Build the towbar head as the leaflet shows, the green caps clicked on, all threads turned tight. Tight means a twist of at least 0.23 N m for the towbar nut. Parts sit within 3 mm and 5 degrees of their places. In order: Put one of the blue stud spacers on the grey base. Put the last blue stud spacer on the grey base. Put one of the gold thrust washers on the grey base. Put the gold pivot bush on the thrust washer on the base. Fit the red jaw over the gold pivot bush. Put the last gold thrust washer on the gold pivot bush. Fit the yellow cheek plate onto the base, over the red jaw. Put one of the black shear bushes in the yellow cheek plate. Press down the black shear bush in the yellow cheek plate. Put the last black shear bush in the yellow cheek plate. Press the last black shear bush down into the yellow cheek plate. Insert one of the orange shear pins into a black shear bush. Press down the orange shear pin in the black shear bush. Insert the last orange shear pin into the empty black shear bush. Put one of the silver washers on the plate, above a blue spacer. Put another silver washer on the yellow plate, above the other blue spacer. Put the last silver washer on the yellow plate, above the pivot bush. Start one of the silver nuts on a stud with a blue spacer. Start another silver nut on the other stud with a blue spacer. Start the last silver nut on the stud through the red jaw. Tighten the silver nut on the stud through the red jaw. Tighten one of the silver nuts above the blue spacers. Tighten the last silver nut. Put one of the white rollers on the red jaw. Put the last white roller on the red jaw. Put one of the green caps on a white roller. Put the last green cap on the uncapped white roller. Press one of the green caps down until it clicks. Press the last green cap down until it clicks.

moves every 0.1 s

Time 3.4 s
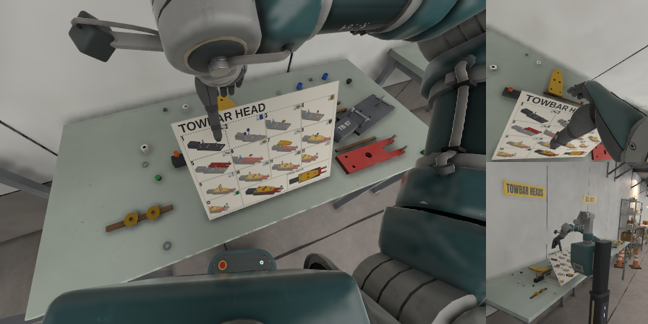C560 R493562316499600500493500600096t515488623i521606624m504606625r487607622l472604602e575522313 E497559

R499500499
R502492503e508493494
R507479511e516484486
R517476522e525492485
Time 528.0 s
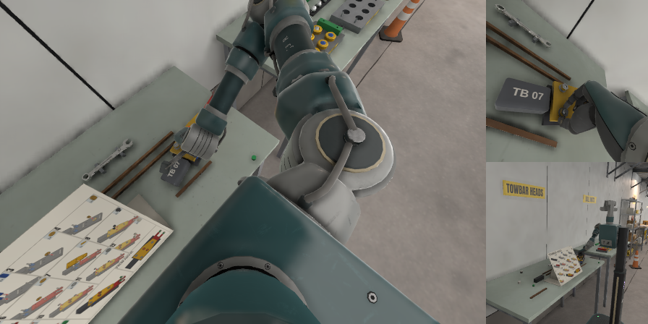C570 R458645317500600500431500572008t515530625i515563626m506543574r490540566l478539559e523556354 E451569

R500500498t500506500i500499500
Rt500501499i500497499
Rt501507497i502490497m500500499r500500499l501500499
Rt501513495i502483494m500500497r500500497l501500497
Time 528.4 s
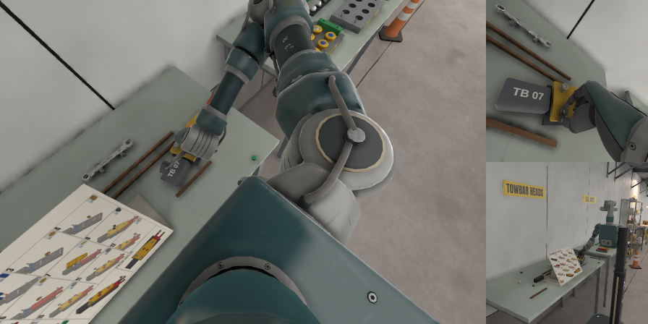C570 R458645317500600500431500572006t515532624i515563626m506543574r490540566l479539559e523556354 E451569

Rt501517494i503481493
Rt501516495m500500497r500500497
R501499498500508500500m500500497r500500497l500500498e500509499
R501499498500528500500m500500497l500500498
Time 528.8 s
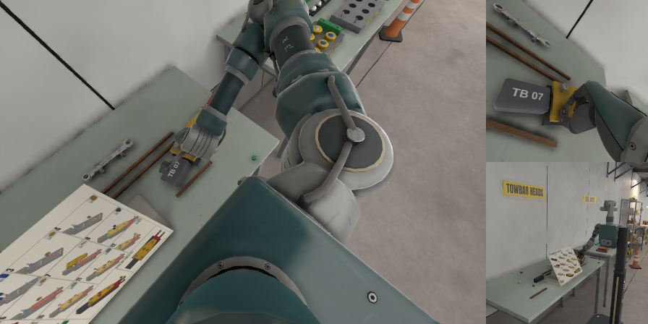C570 R458645317500600500433500575004t515533624i516561625m506543570r490540562l479539556e523558354 E451569

R500500498500545499500m500500497r500500497l500501498e464524491
R499500498501553499500m500500497r500500497l501501498
R499500498501554499500e461517488
R500500498501554500500t505515495m500500497r500501497l500501498e458501487
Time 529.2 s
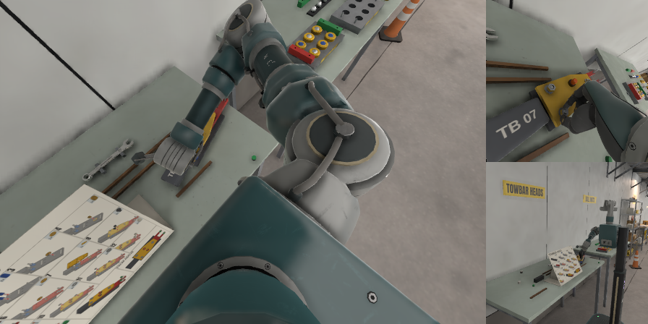C570 R458645317500600499497501600003t513534624i516560625m507544567r490540559l479540553e508567350 E451569

R500499498501554499500e457483488
R499499498501554499500e465482489
R499499499501555500500m500501498r499501499l500501499e477485492
R499500499500555500500e490495496
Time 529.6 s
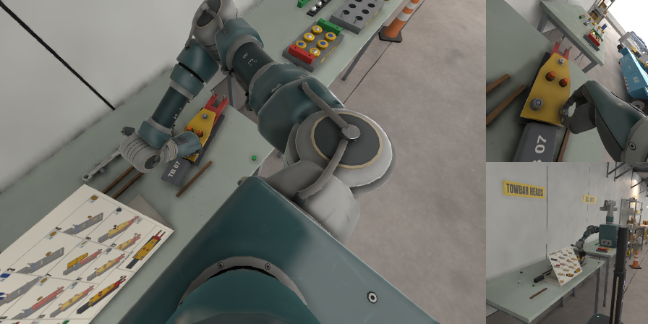C570 R459645317500600500568500573003t514534624i516560625m507544564r490541557l478541552e495562346 E451569

R499500499500554500500
R499500499500554500500i503484494r500502499l500500499
R499500499500555500500
R500500500500554500500
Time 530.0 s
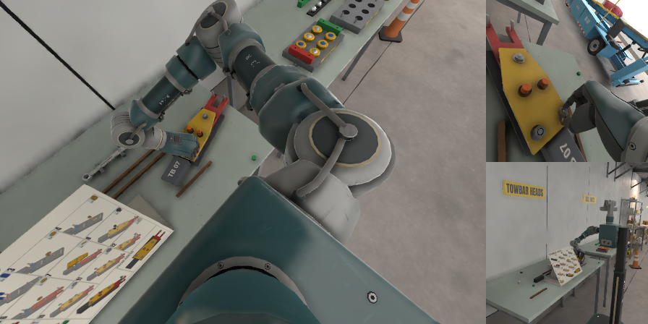C570 R458645317500600500600500503003t514534624i517560625m507545563r490543556l478542551e497565346 E451569

R500500500501554500500
R500500500501554500500
R501500500500554500500
R501500500500553501500
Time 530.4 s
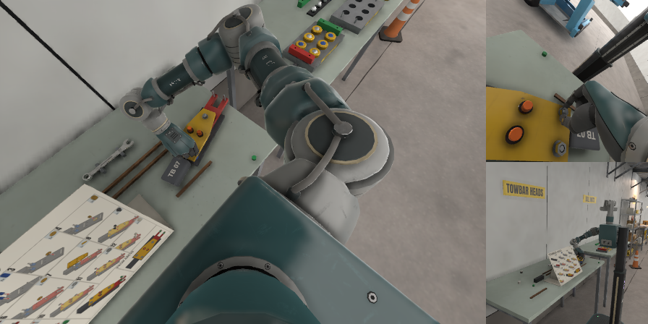C570 R458645317500600500573500432003t514534624i517560625m507545563r490543556l478542551e510569350 E451569

R501500500501553501500t505515495
R501500499501554500500
R501500499501554500500
R502501499501554500500
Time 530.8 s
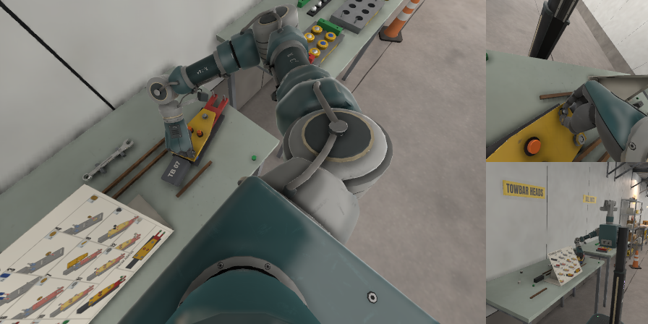C570 R458645317501600500505500400003t514534624i517560625m507545563r490543556l478542551e528569352 E451569

R502501499501553501500
R502501499501552501500t506515495
R502500499501546501500
R502500498500527501500
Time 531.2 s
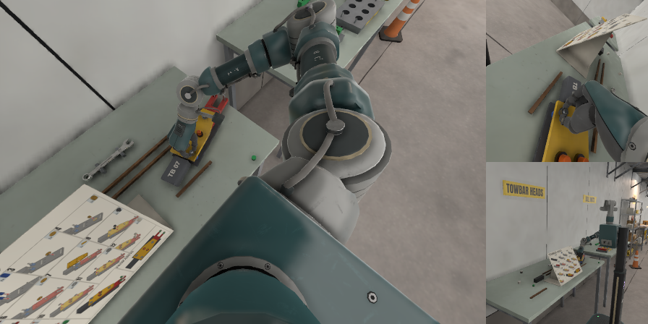C570 R458645317500600500437500423003t515534624i517560625m507545563r490543556l478542551e545567352 E451569

hold
hold
hold
hold
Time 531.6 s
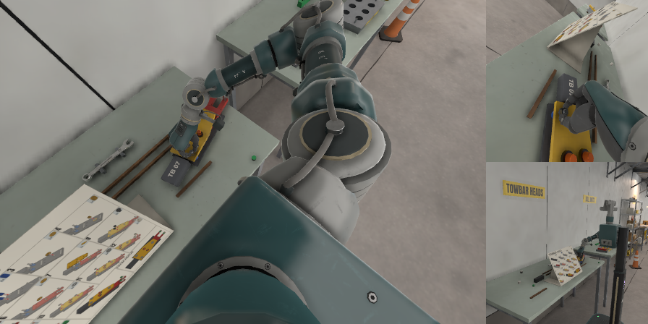C570 R458645317499600499430499428003t515534624i517560625m507545563r490543556l478542551e547566351 E451569

Rt504513496i501485495
R501500498501496499500t502506498i500493498
R501500499501478499500t500499500i501500500
R501500499500458500500i501501500
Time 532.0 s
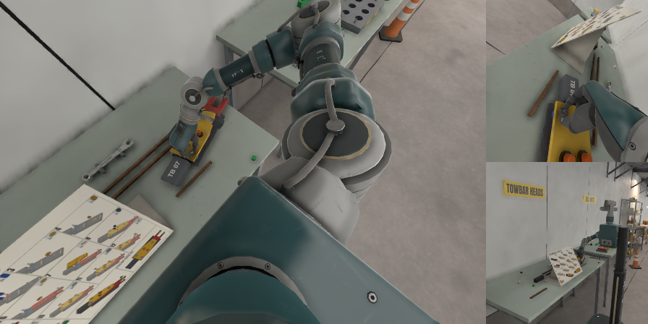C570 R458645317500600500439500420005t516534624i516562626m507545563r490543556l478542551e544567352 E451569

R500500499499448500500t500498500i501501500
R500500499500446500500t500497500i500501499
R499499499500446500500t500496500i501501499
R499499499500446500500i500501500
